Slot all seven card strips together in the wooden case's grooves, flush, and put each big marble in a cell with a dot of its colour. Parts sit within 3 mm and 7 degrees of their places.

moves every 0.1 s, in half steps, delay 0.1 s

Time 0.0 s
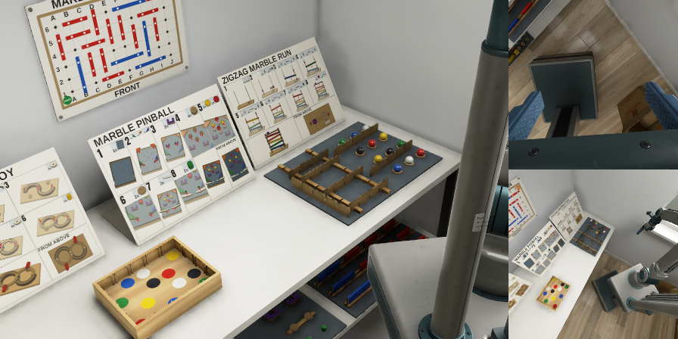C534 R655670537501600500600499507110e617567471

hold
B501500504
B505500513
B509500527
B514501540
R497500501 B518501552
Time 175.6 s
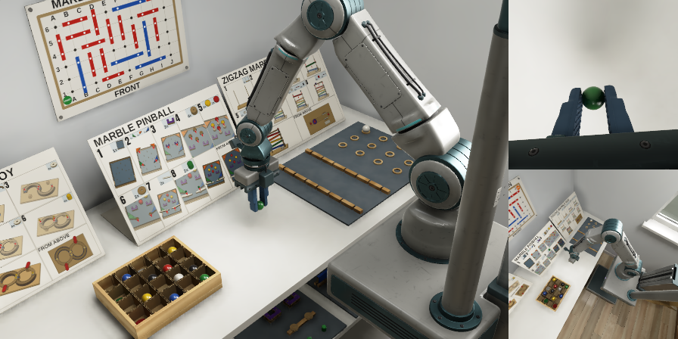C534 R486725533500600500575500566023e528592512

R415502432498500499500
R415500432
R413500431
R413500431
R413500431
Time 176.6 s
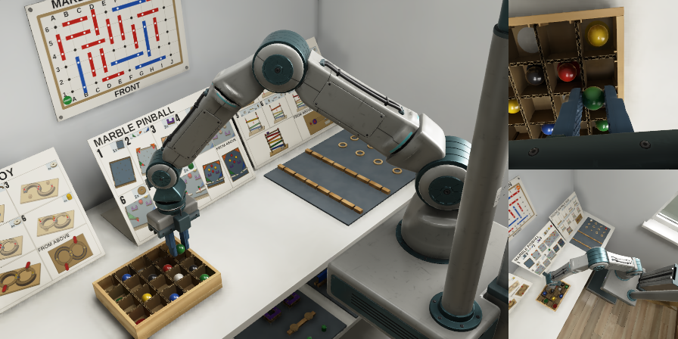C534 R438725496500600500575500566023e502610489

R413502431
R414502434
R417504436
R431510447
R451514461
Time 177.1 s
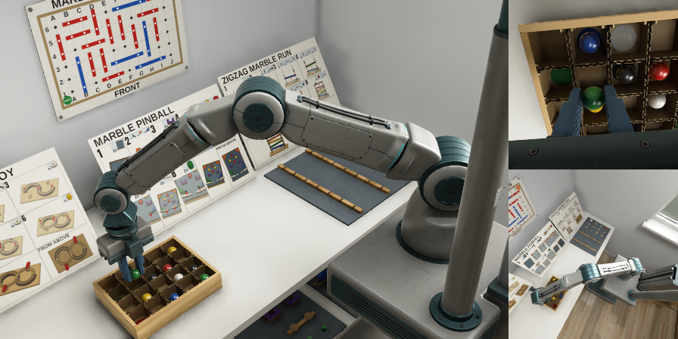C534 R414726478500600500575499566023e492629478

R474510482
R491504495
hold
hold
R499512502
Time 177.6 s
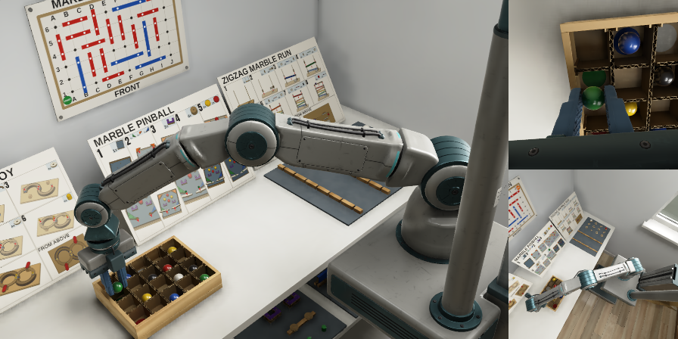C534 R409728474500600500575500566023e490634476

R500522504
R500518504
R499506502500500500510
R500500500500500500508
hold
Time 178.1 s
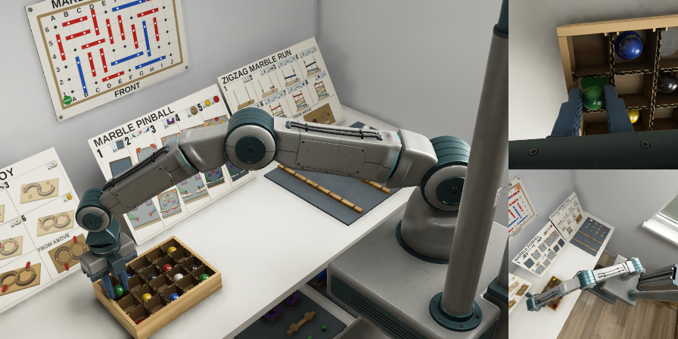C534 R409731474500600500575500566033e490637476

hold
R503496502
R512480512
R524464526500500500507
R546468548e526430539
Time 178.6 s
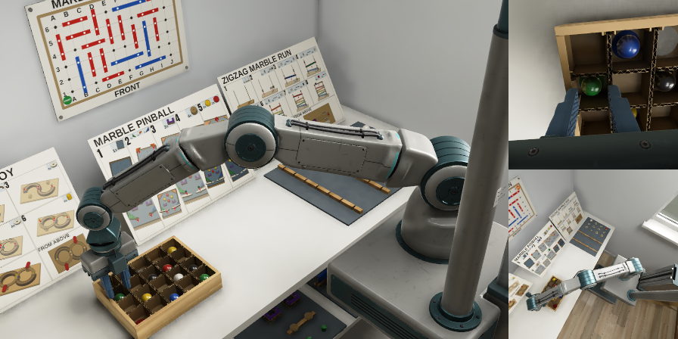C534 R411729476500600500575500566031e491631478

R567484568
R575494578
R575496578
R576500576503500499500
R575502578
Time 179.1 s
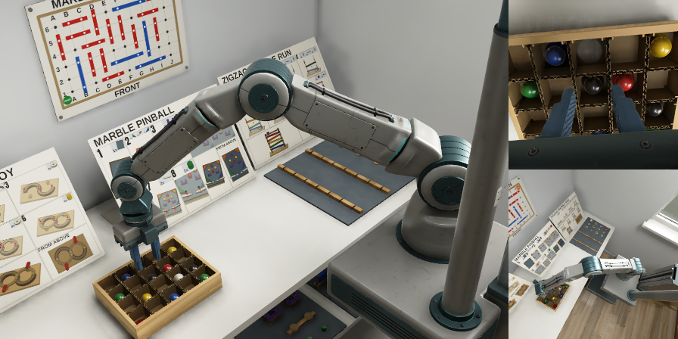C534 R429725495500600500575500566038e501613491

R575500578
R575500578
R575500578
R575500578503500499500
R575500578
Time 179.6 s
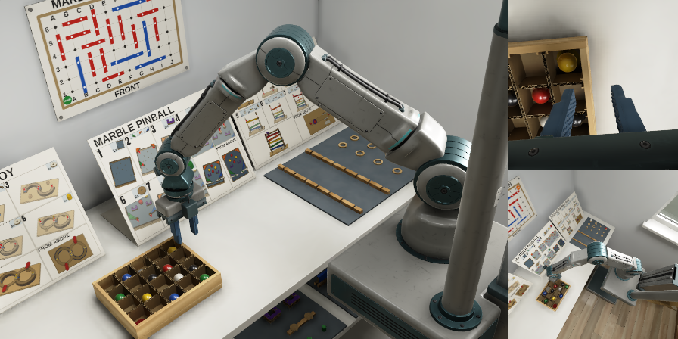C534 R450726516500600501575499566038e511603503

R576500576
R575500578
R575502578
R575502578
R575500578503500499500
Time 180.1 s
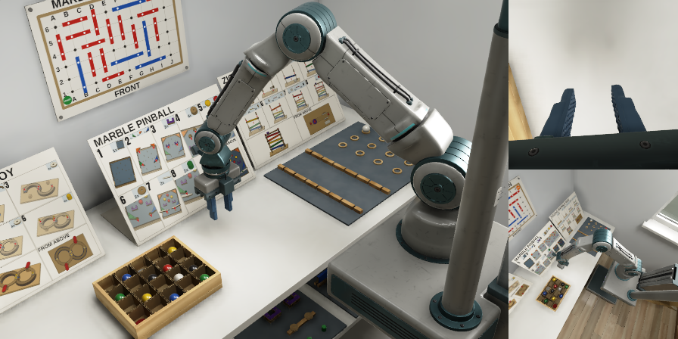C534 R470726537500600502575499566038e522598515

R575500578
R573500577
R575502578
R575502578
R575500578e554502546
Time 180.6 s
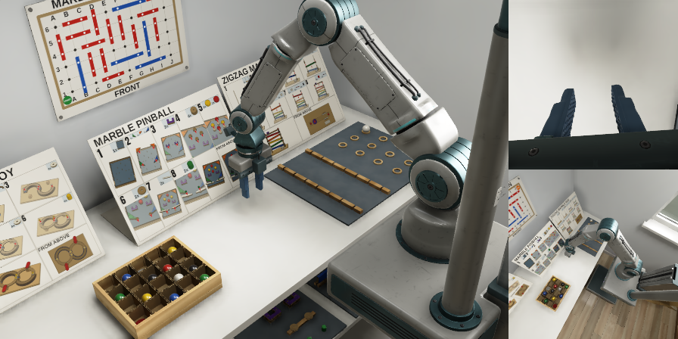C534 R491726558500600503575498566038e535597526

R575500578502500501500e555504545
R575500578e551504540
R575500578503500499500e549508539
R575502578
R575502578
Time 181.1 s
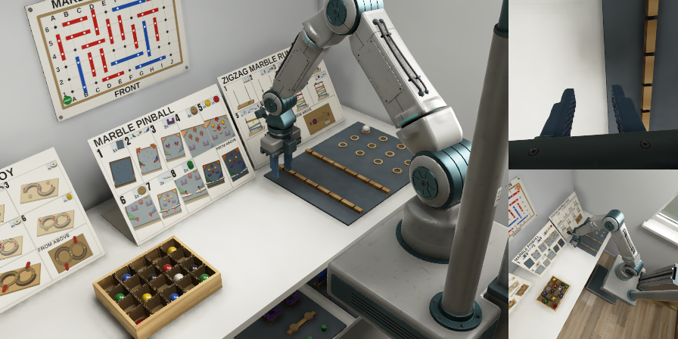C534 R511726580500600504575497566038e549599538

R573500577
R573500577
R575500578
R575502578503500499500
R575502578
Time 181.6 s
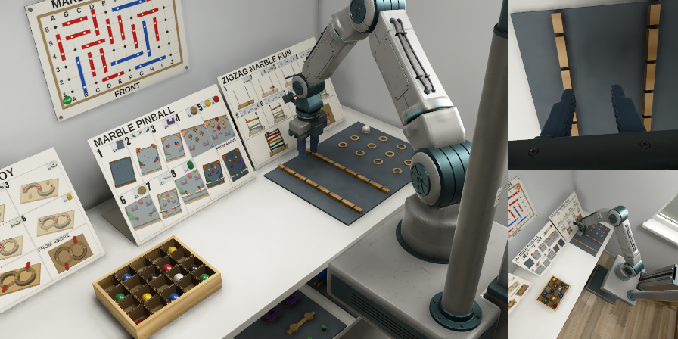C534 R532727601500600504575497566038e563604547

R576500576
R575500578502500501500
R575502578
R575502578
R575500578503500499500
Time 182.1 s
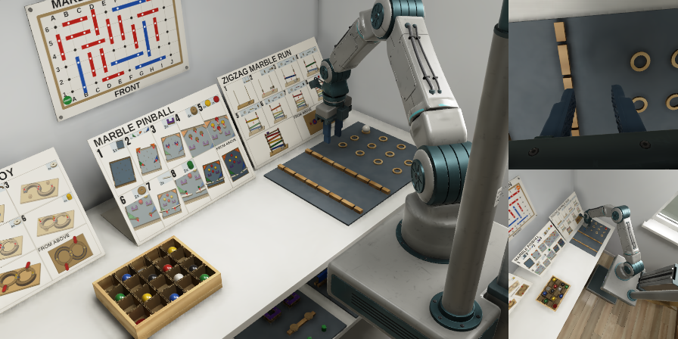C534 R553727622500600505575496566038e576614555

R575500578
R576500576
R576504576
R571506575
R557514560
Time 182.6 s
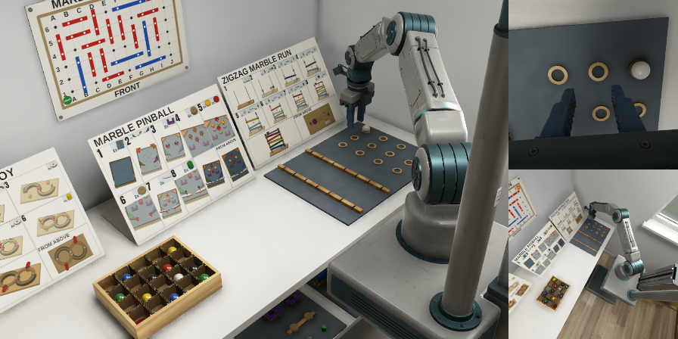C534 R573727643501600506575496566038e586631563

R540518543503500499500
R520512521
R506504506
R500500500
hold
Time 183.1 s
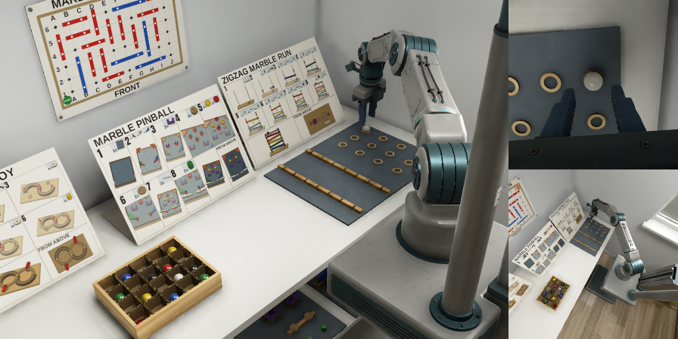C534 R581730650501600507574495567038e587640565

R500502500
R499518502
R499536502
R499542502
R501538503
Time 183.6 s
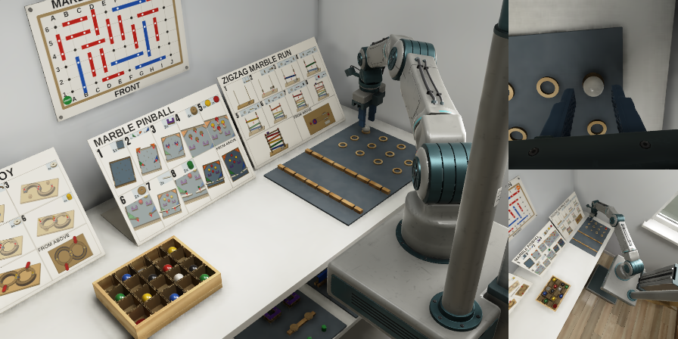C534 R580737651501600507574495567038e587644565

R501530503
R499520502
R499508502
R500502500
hold
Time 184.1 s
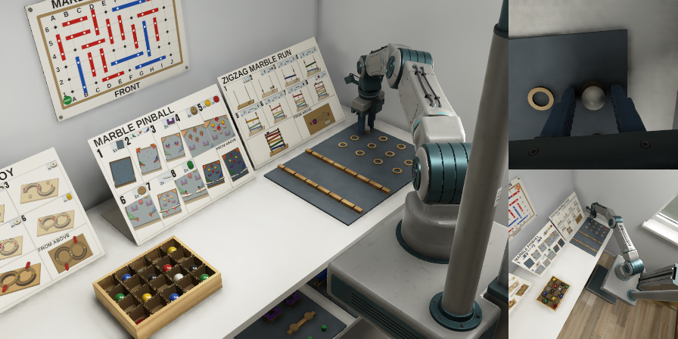C534 R580741651501600507574495567038e586649566

R500500500502500501462
hold
hold
R500500500
R500494500
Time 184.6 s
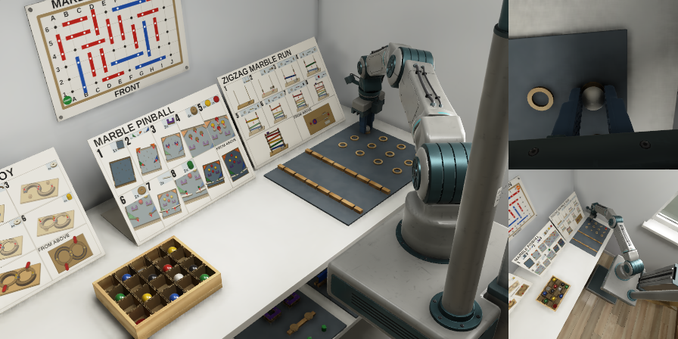C534 R580741651500600508574495567023e587648566

R501468498
R494440494
R475426476
R452432455497500501500
R433452437e481406473
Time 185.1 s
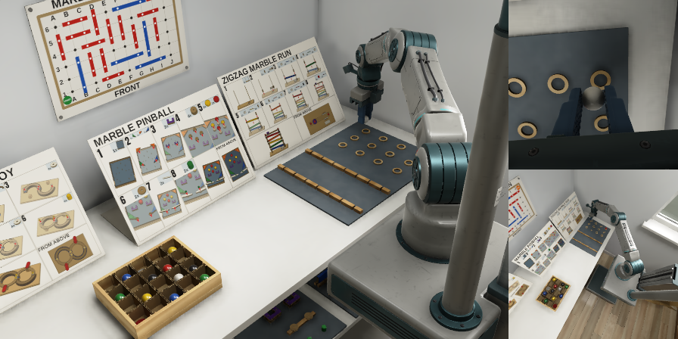C534 R575727646500600508574495567023e585631563

R423478426e474420473
R418494423498500499500e465434472
R418498423
R419500421497500501500
R421500422
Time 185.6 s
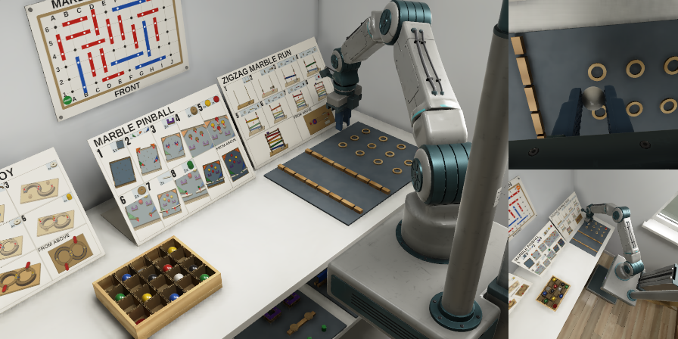C534 R553724625500600507575495566023e576613555

R420502424497500501500
R418500423
R419500421498500499500
R421500422498500499500
R420500424
